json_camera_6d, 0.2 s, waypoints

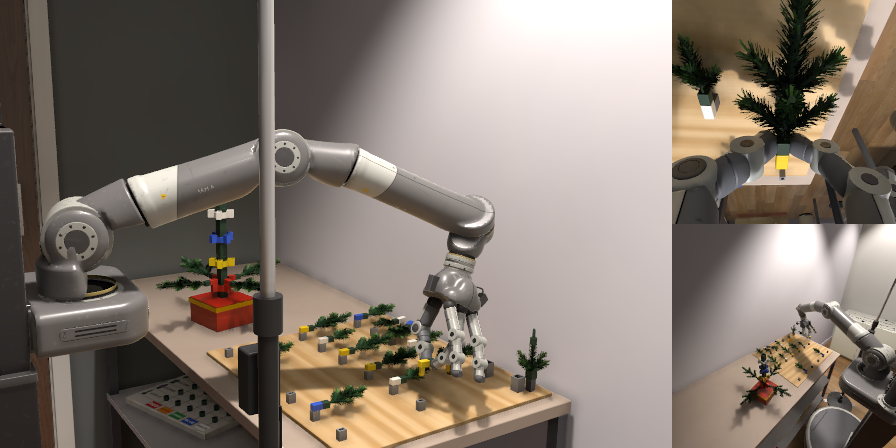R 187 259 1512, -29 95 -9, 58 10 -81, 5, tips 0 -16 175, 30 99 174, 0 12 177, -30 98 175. Base. Camera 1436, 1 -98 -21
{"arm": {"position": [0.187, 0.259, 1.512], "rotation": [0.765, 0.283, 0.579, 0.577, 0.101, -0.811], "gripper": 0.005, "thumb": [0.000, -0.016, 0.175], "index": [0.030, 0.099, 0.174], "middle": [0.000, 0.012, 0.177], "ring": [-0.030, 0.098, 0.175]}, "base": [0.000, 0.000, 0.000]}

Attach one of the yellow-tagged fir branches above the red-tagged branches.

{"arm": {"position": [0.177, 0.253, 1.521], "rotation": [0.715, 0.269, 0.645, 0.648, 0.091, -0.756], "gripper": 0.000, "thumb": [0.000, 0.002, 0.167], "index": [0.030, 0.095, 0.176], "middle": [0.000, -0.017, 0.162], "ring": [-0.030, 0.096, 0.176]}, "base": [0.000, 0.000, 0.000]}
